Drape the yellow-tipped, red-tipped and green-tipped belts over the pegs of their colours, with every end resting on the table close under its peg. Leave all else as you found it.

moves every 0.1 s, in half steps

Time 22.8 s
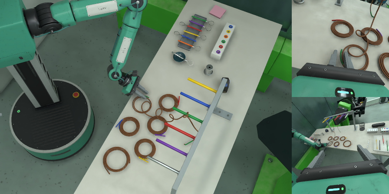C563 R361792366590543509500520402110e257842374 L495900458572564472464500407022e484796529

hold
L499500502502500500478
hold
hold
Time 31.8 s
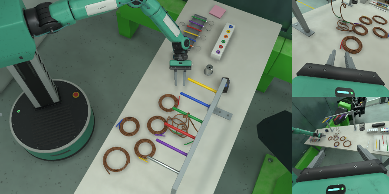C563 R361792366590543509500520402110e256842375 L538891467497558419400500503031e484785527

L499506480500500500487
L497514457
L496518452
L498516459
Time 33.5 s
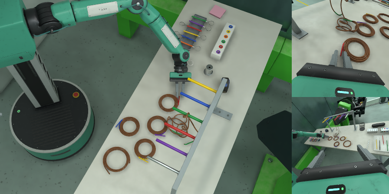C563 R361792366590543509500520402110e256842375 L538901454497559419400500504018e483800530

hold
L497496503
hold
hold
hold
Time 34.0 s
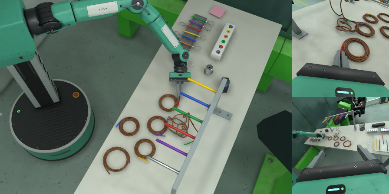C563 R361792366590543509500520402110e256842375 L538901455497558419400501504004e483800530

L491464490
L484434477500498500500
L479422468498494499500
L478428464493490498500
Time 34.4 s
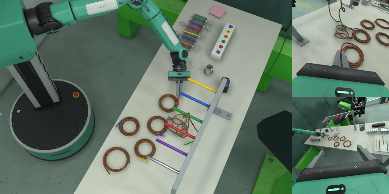C563 R361792366590543509500520402110e256842375 L536890450500558419400501501004e484788527

L480430455490482494500
L479432450488474493500
L479434450486470493500
L477436452485468491500
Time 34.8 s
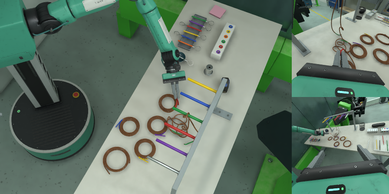C563 R361792366590543509500520402110e256842375 L533876440517551415402505483004e482775529

L478444456485470491500
L479450460488474493500e493514529
L481452459488476495500e496514517
L481452459488476495500e500502500
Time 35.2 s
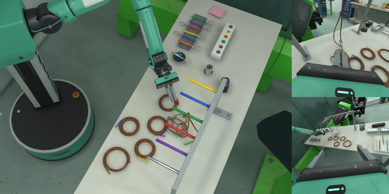C563 R361792366590543509500520402110e257842374 L529865430537541417407508463004e480776535

L481450459488474493500e503498489
L481446457485472491500
L480442454485470491500
L478440454485468491500
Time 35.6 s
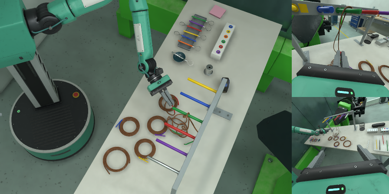C563 R361792366590543509500520402110e257842374 L525854420555531423417508444004e481776532

L478440454485468491500
L478440454485468491500
L478440456485468491500
L477438458485468491500
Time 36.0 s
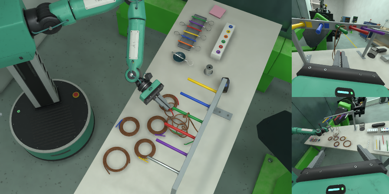C563 R361792366590543509500520402110e257842374 L521842410574520436433506426004e483790529

L477438458485468491500
L477440458485468491500
L477444458485468491500
L483460473490478492500
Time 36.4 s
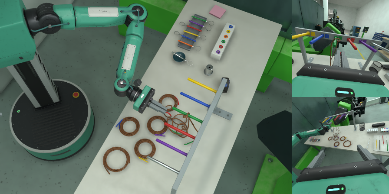C563 R361792366590543509500520402110e257842374 L516830400588510453453501412004e483819518

hold
L497494503
hold
hold
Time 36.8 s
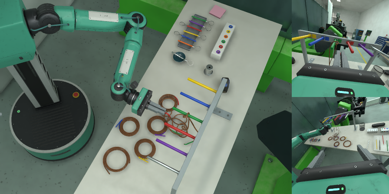C563 R361792366590543509500520402110e257842374 L515828399590507456456500410004e482823515

hold
hold
L496498501
L498496500
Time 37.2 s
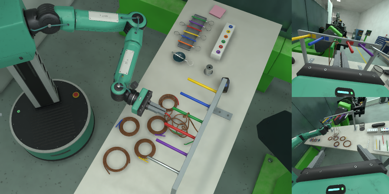C563 R361792366590543509500520402110e257842374 L515828399590507456456501410004e482823515

L527490483
L564484461
L582470448
L575456446
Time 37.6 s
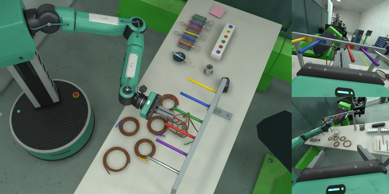C563 R361792366590543509500520402110e257842374 L527825391590507457456501410004e482827508

L540458438
L498470428
L472492424
L466512430500500500500
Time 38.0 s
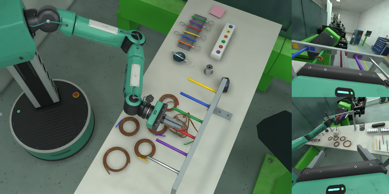C563 R361792366590543509500520402110e257842374 L530820376590507456456501410004e479833492

L474540453
L484568479
L493584496
L498588500
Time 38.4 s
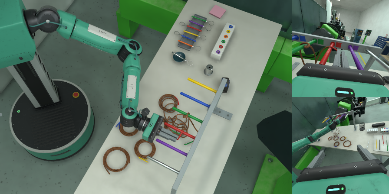C563 R361792366590543509500520402110e257842374 L527833370590507456456501410004e476840487

L514588490
L532586481
L537590474
L532598473500500502500
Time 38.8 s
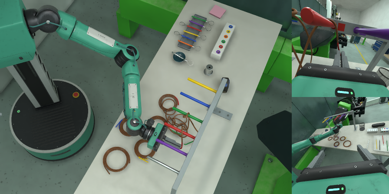C563 R361792366590543509500520402110e257842374 L532852366590507456456500410004e471846483

L509592461507506511500
L483578442514512523500
L469568434516516531500
L464568431518516530500
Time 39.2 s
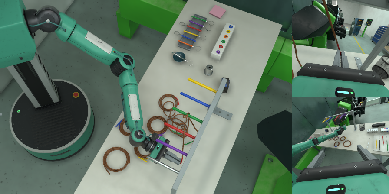C563 R361792366590543509500520402110e257842374 L531871354584522451450501413004e466849473

L462568431518516530500
L457568428518518530500
L451558430515514527500
L441546432511508520500
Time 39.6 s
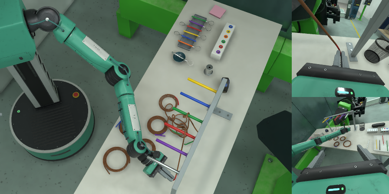C563 R361792366590543509500520402110e257842374 L523885339572546447440501420004e461848458

L431534431509504512500
L425526434506502509500
L459516484503498505500
L511508551500494502500
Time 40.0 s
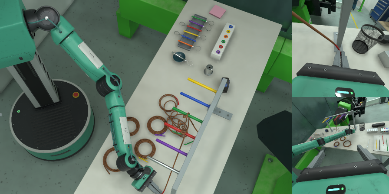C563 R361792365590543509500521402110e257841374 L510892327567553449439501421004e452847446

L549502593500492500500
L554502600500492500500
L551504594500492498500
L549506593500492498500
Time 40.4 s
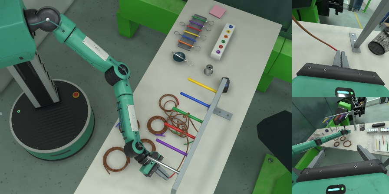C563 R361792366590543509500520402110e257842374 L519893345570553452443500418004e462850464

L545510588500494500500
L541512580
L537516571
L533518564
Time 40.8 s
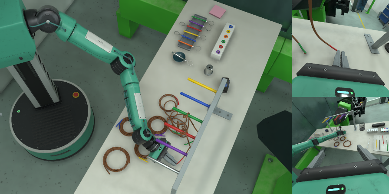C563 R361792366590543509500520402110e257842374 L530897364571553454446500416004e468850478

L521514542
L506502517
hold
hold
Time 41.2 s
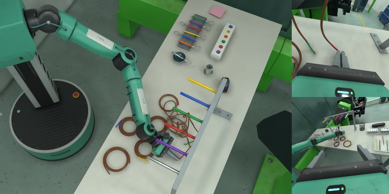C563 R361792366590543509500520402110e257842374 L533899369571553454446500416004e469849483

hold
L499498502500500498526
hold
hold
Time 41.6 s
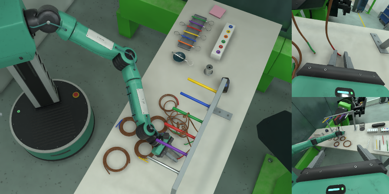C563 R361792366590543509500520402110e257842374 L533899369572553454446500416030e469849483

hold
L496494501
L485478508
L473456517
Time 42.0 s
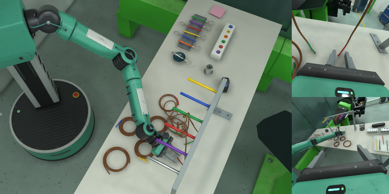C563 R361792366590543509500520402110e257842374 L532898370572553454446500416030e470849484

L459444527
L450438531
L442440540
L441440550
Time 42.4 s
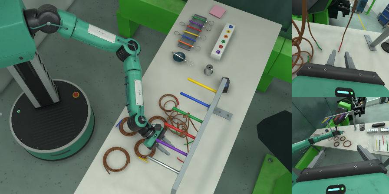C563 R361792366590543509500520402110e257842374 L524887375572553454446500416030e474844494

L449450567500508500500
L463462582502518500500
L474472593502524501500
L478476599502526501500
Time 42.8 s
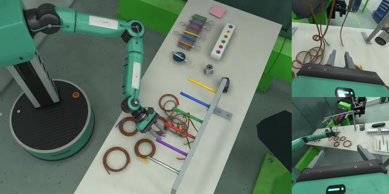C563 R361792366590543509500520402110e257842374 L514878393566554448437501422030e480829514

L480478600502526501500
L480480598502526501500
L484484593502528501500
L490490589502528501500
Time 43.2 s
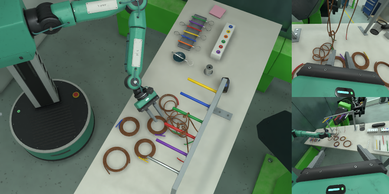C563 R361792366590543509500520402110e257842374 L511874414555555437424501435030e484795528

L502498588502526501500
L512506588502524501500
L521514583502524501500
L528518576502522501500
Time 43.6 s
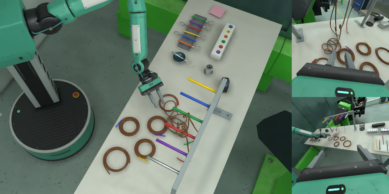C563 R361792366590543509500520402110e257842374 L513875432542556428413501450030e480774533

L531522564502520501500
L530522554502516501500
L528522546502514500500
L530522546502516500500e502508500
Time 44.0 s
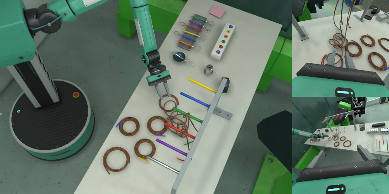C563 R361792366590543509500520402110e257842374 L520880444532557424408501462030e478777540

L536526551502518500500e509500479
L541530556502520500500
L544534559502522500500
L545534563502524501500
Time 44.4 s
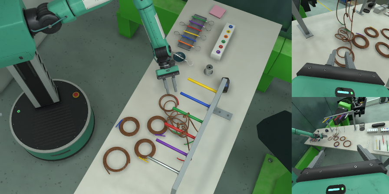C563 R361792366590543509500520402110e256842374 L529887455520558421403501476030e480778535

L528524546502516501500
hold
hold
L496494501500500500500
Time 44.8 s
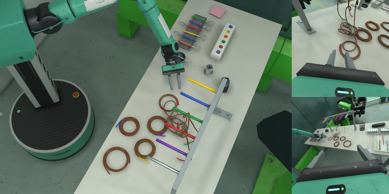C563 R361792366590543509500520402110e256842375 L533891461514559420401500483030e481780533

hold
L498498500
hold
hold
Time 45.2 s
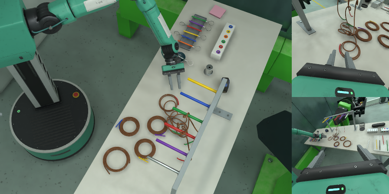C563 R361792366590543509500520402110e256842375 L533891461514559420401500483030e481781533

hold
hold
L498498500
hold
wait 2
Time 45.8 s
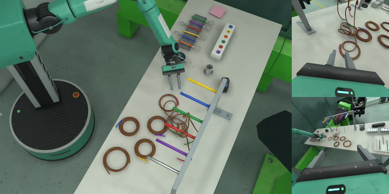C563 R361792366590543509500520402110e256842375 L533891461514559420401500483030e481781533

L499504482
L502510460
L502514450
L502512452
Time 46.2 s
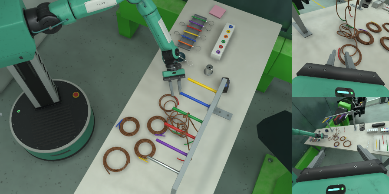C563 R361792366590543509500520402110e256842375 L534894453513559420401500483030e482785532

L503512462
L501512473
L499514482
L499516488
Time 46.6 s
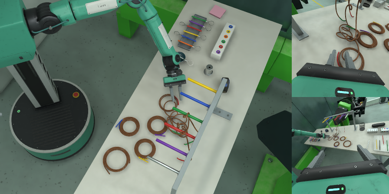C563 R361792366590543509500520402110e256841374 L535897447514559420401500483030e483792531

L498518492
L499518496
hold
L496502501
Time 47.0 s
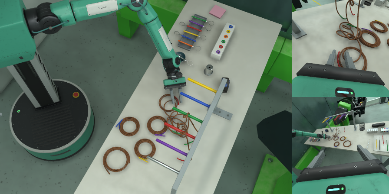C563 R361792366590543509500520402110e256842375 L535901446513559420401500483030e483796530

L496496501
hold
L496496501500500500470
hold
hold
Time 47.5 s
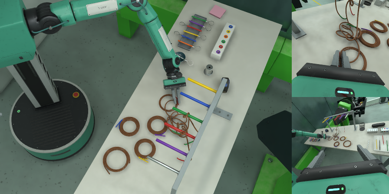C563 R361792366590543509500520402110e256842375 L535901445513559420401500483010e483796530

hold
hold
hold
hold
hold
hold
L499498502
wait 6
L497498503
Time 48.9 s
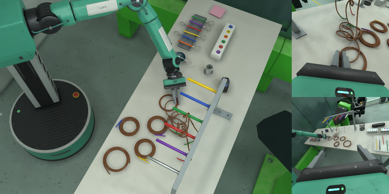C563 R361792366590543509500520402110e256842375 L535901446513559420401500483010e483796530

Re502498500 L497486503e497500511
L496456501500498498500e494482526
L495420495498492499500e486462543
L494390493498478499500e476442560
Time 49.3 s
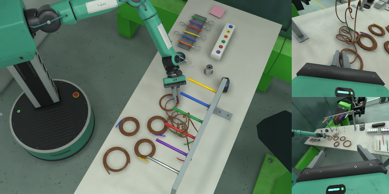C563 R362792366590543509500520402110e256841374 L535892445517559421402501480010e482793533

L492382492498466500500e471444565
L492406492498468500500e475474554
L495426487498474499500
L497438486498476500500
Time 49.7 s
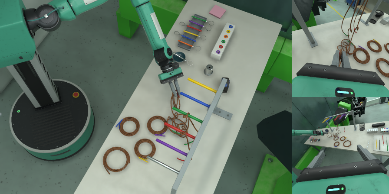C563 R361792366590543509500520402110e256841374 L534873442534558426409501459010e476785546

L492450485498478500500
L489454482498478499500
L488452478498478499500
L485448467498476500500
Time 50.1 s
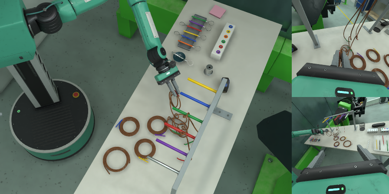C563 R361792366590543509500520402110e256841374 L532863438546557432417501445011e473793553

L479444450498472500500
L473444428498470499500
L469450417500468498500
L468460413500468498500
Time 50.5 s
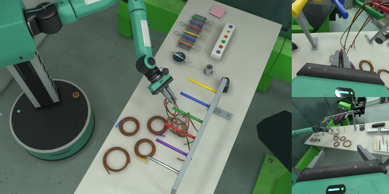C563 R361792366590543509500520402110e256841374 L526853422560556443431501428011e477797544

L468466415498468499500
L474482424498472499500
L482502437498476499500
L496528452500484500500
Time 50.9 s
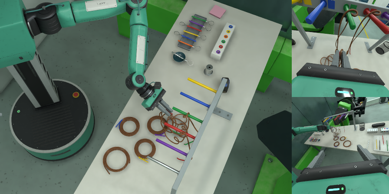C563 R361792366590543509500520402110e256841374 L522851406570555455446500416010e485796524

L510550465500492500500
L518566475
L521576478
L516576475
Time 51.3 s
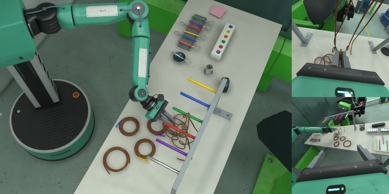C563 R361792366590543509500520402110e256841374 L526864401571555456448500415011e487797511

L509574469
L501568463e501520432
L492564459e499512422
L487558458e496482402
